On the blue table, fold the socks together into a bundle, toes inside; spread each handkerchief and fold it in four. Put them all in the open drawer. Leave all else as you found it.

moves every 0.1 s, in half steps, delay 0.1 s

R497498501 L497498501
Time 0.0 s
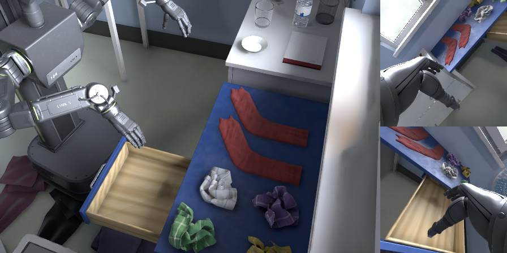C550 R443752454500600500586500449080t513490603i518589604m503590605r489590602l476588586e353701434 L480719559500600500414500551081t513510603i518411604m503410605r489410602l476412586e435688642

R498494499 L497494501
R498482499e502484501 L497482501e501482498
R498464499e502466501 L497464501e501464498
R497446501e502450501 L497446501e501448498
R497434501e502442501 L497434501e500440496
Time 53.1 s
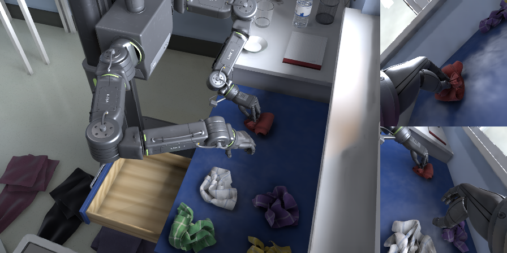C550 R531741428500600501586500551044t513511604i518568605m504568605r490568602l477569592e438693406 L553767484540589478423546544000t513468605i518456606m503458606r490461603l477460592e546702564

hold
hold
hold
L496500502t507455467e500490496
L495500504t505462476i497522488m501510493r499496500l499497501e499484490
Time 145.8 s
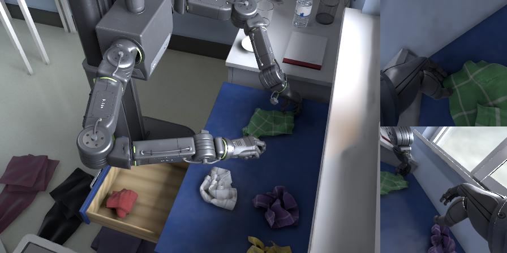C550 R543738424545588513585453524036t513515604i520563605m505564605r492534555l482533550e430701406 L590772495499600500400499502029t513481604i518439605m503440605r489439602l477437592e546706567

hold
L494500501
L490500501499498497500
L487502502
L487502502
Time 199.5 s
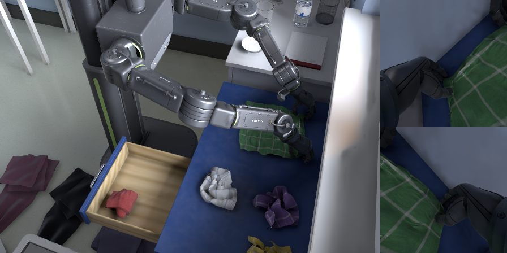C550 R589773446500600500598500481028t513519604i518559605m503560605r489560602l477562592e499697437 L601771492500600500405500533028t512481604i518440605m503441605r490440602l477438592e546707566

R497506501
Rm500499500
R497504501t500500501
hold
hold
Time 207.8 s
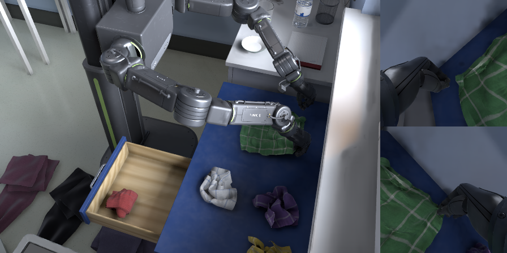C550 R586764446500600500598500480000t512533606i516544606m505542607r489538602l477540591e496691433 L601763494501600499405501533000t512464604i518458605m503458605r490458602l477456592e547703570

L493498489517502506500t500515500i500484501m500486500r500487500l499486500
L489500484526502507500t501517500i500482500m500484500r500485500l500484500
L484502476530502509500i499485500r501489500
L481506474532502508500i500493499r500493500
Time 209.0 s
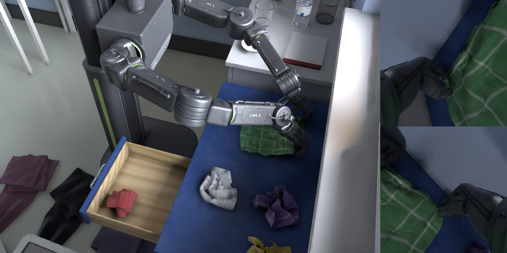C550 R586764446500600500598500480000t512533606i516544606m505542607r489538602l477540591e496691433 L596770488493597525407485533028t513482605i517441606m503441605r489440602l477438592e541706550

hold
L498500503
hold
Li501499500
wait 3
L497500505
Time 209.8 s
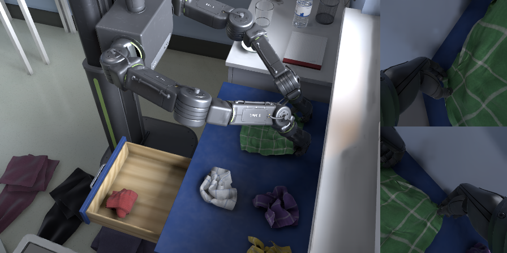C550 R586764446500600500598500480000t512533606i516544606m505542607r489538602l477540591e496691433 L596772488493597525407485533028t513481605i518440605m503441605r489440602l477438592e541707550

hold
hold
hold
L501500506
L504500509
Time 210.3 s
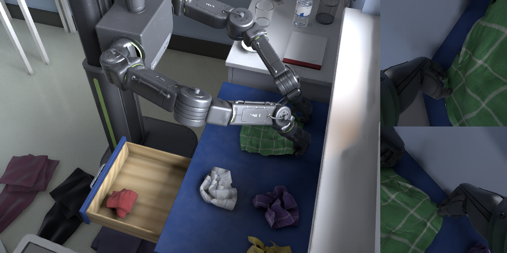C550 R586764446500600500598500480000t512533606i516544606m505542607r489538602l477540591e496691433 L596772488494597525407485533028t513481605i518440605m503441605r489440602l477438592e541707550

L507500516
L509500520i499499500e503496511
L511500523e505496510
L513500525
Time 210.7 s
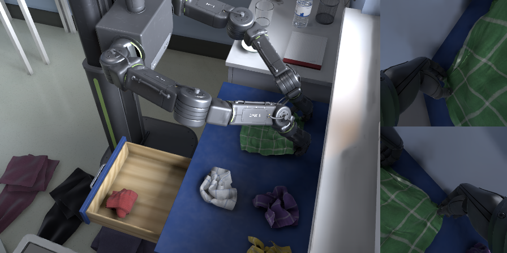C550 R586764446500600500598500480000t512533606i516544606m505542607r489538602l477540591e496691433 L597772490493597525407485533027t513481605i518441605m503441605r489440602l477438592e541707551

L513500525498500499500
L513500525
L513500525
L513500525
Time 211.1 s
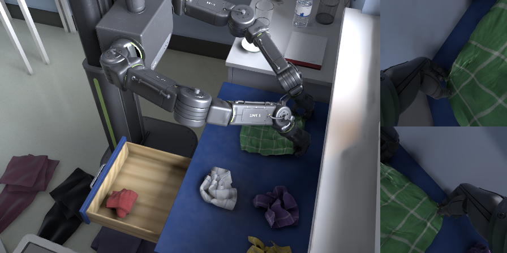C550 R586764446500600500598500480000t512533606i516544606m505542607r489538602l477540591e496691433 L599772493494597524407486533027t513481605i517441605m503441605r489440602l477438592e543706554

L509500520
L507500516i501499500
hold
L501500506
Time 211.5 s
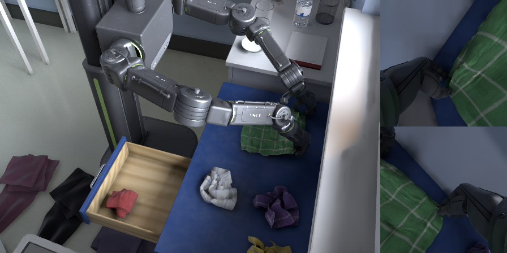C550 R586764446500600500598500480000t512533606i516544606m505542607r489538602l477540591e496691433 L602772496494597524407486533027t513481605i517441605m503441605r489440602l477438592e544706557

Li500498501
hold
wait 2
L496494502497496498500
L496490502491494495500
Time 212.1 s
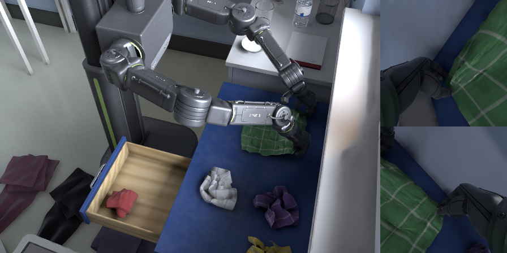C550 R586764446500600500598500480000t512533606i516544606m505542607r489538602l477540591e496691433 L602772497494597524407486533027t513481605i518441605m503441605r489440602l477438592e544706557

L496486502485492493500
L496486502479490492500i500501500
L491490499475490491500
L490496496474488493500
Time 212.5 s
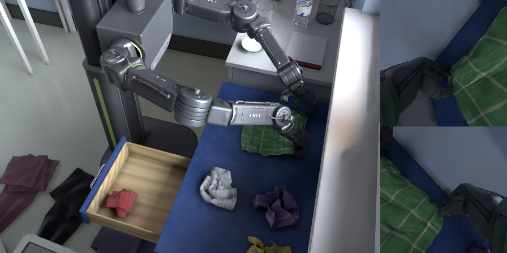C550 R586764446500600500598500480000t512533606i516544606m505542607r489538602l477540591e495691433 L602770497496598517405491530028t513481605i518439606m503441605r489440602l477438592e545705561

L488502493475490494500
L486508492480492495500
L490512494
L492512498e499504497
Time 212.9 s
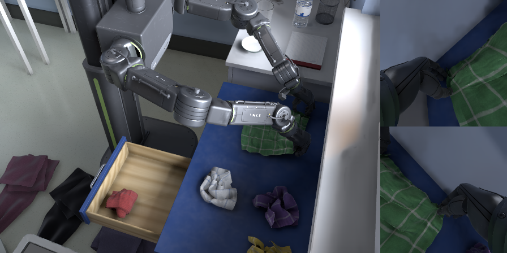C550 R586764446500600500598500480000t512533606i516544606m505542607r489538602l477540591e495691433 L600771495500600503403499525028t513481605i518440606m503441605r489440602l477438592e546706567

L497508501
hold
hold
hold
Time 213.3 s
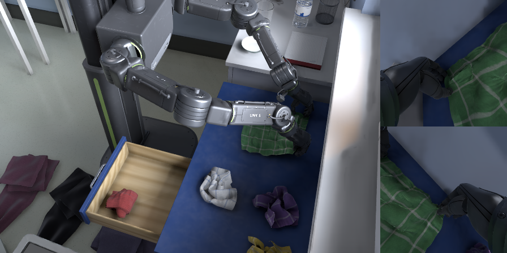C550 R586764446500600500598500480000t512533606i516544606m505542607r489538602l477540591e495691433 L600772494500600501403500524028t513481605i518440606m503441605r489440602l477438592e546707567

hold
L497500501
L497502501
L497504501
L499506502
L499506502
Li500500499
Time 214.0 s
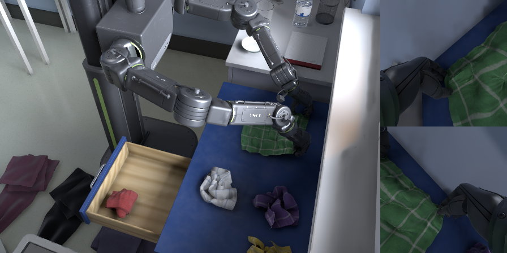C550 R586764446500600500598500480000t512533606i516544606m505542607r489538602l477540591e495691432 L600773494500600501403500524028t513481604i518440606m503441605r489440602l477438592e546707567

hold
L499504502
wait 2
Lt500496500i500503500m500505500r500505500l500505500
L496502502
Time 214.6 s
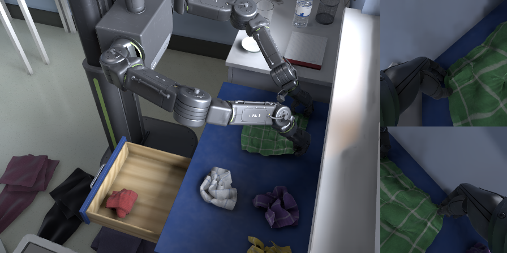C550 R586764446500600500598500480000t512533606i516544606m505542607r489538602l477540591e496692433 L600773494500600501403500524028t513481604i518440605m503441605r489440602l477438592e546707566

Lt500495500m500505500r500505500l500505500
Lt500495500i500503501m500505500r500505500l500506500
L499504502i500503501m500505500r500505500l500506500
Lt500496500i500504500m500505500r500505500l501506500
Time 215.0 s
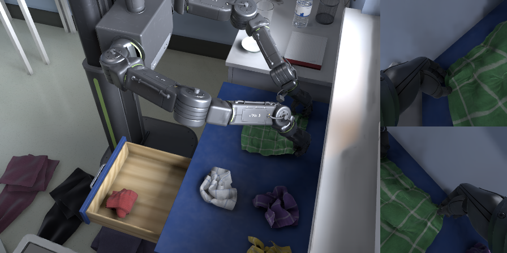C550 R586764446500600500598500480000t512533606i516544606m505542607r489538602l477540591e496692433 L600773494500600501403500524020t512477604i518443605m503446605r489445602l476444592e546707567

Lt500496500i500506500m500506500r500506500l501506500
Lt500495500i500507500m500506500r500505500l500506500
Lm500506500r500506500l500506500
L499502502t500495500i500507500m501506500r500506500l500506500
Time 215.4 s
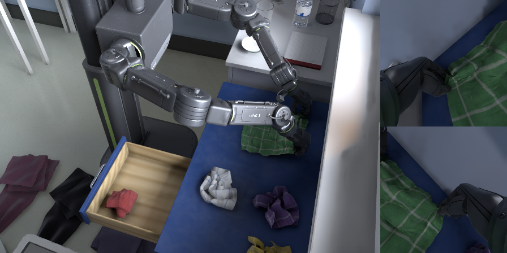C550 R586764446500600500598500480000t512533606i516544606m505542607r489538602l477540591e496692433 L600773494500600501403500524010t512473604i518449606m503453606r489452602l477452592e546707567

Lt500495500i500508499m501506500r500506500l500506500
L496504502t500495500i500508499m500506500r500506500
Lt500495500i500508498
Lt500493500i500507498m500503499
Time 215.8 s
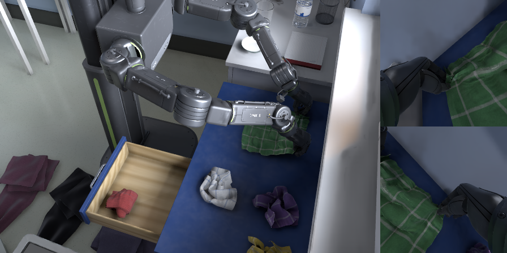C550 R586764446500600500598500480000t512533606i516544606m505542607r489538602l477540591e496692433 L600773494501600500403500524000t512469605i518455606m504459606r489459603l476459592e546707567

L496504502t501493498i499504498m501503498
Lt502484495i498508497m501505497
Lt502476490i498513495m501508496
Lt503473488i498513494m501509495
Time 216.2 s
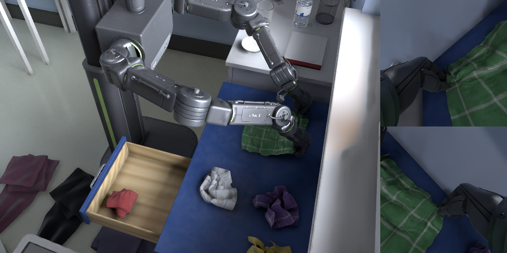C550 R586764446500600500598500480000t512533606i516544606m505542607r489538602l477540591e496692433 L600773494500600501403500524000t512469606i518458605m503459606r489461603l476460592e546707567

hold
L496502502
hold
L494504501
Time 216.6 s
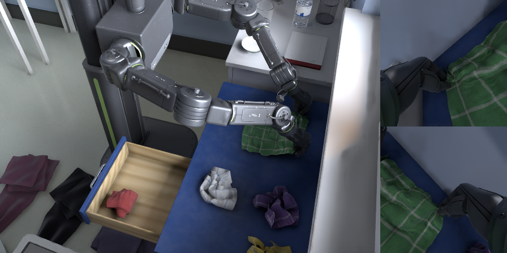C550 R586764447500600500598500480000t512533606i516544606m505542607r489538602l477540591e496692433 L599773495500600501403500524000t514469606i520458605m505459607r489461603l476460592e546707567

hold
hold
L493504503
hold
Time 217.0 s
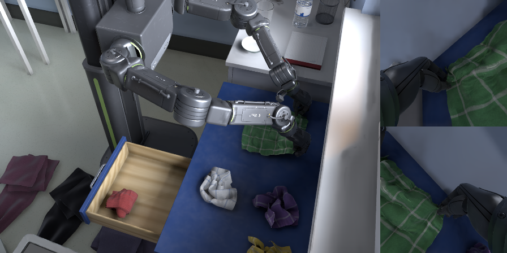C550 R586764446500600500598500480000t512533606i516544606m505542607r489538602l477540591e496691433 L599773495501600501403500524000t514469606i520458605m505459607r489461603l476460592e546707567

hold
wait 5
L496498502
L494490501
L493480503499500502500
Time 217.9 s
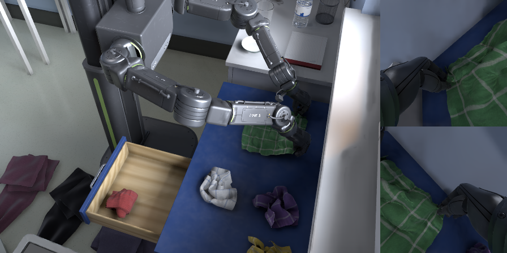C550 R586764446500600500598500480000t512533606i516544606m505542607r489538602l477540591e496691433 L599773495500600501403500524000t514469606i520459605m505459607r489461603l476460592e546707567

L493468500
L492462502
L493462500
L494468501
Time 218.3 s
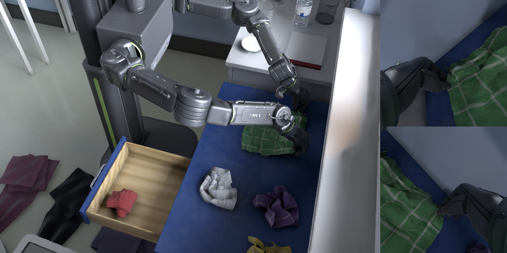C550 R586764446500600500598500480000t512533606i516544606m505542607r489538602l477540591e495691433 L598768495500600500403500524000t514469606i520459605m505459607r489461603l476460592e547705569

L496476500
hold
L497492501
hold
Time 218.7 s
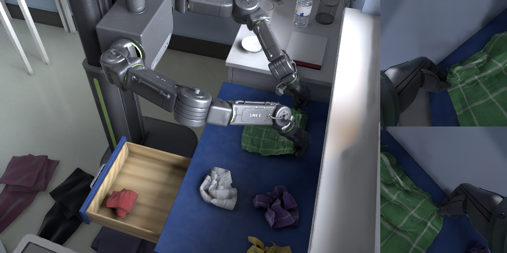C550 R586764446500600500598500480000t512533606i516544606m505542607r489538602l477540591e495691433 L597765494500600500403500524000t514469606i520459605m505459607r489461603l476460592e547703570

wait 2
L499498502498500499500
L499500502
L501506503
L504514505
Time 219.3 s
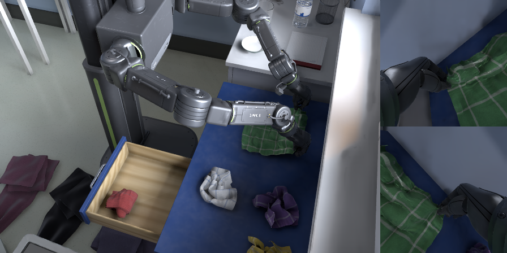C550 R586764446500600500598500480000t512533606i516544606m505542607r489538602l477540591e495691433 L597764494500600500403500524000t514469606i520459605m505459607r489461603l476460592e547703570

L509524505
L512530507
L512530507
L510524506
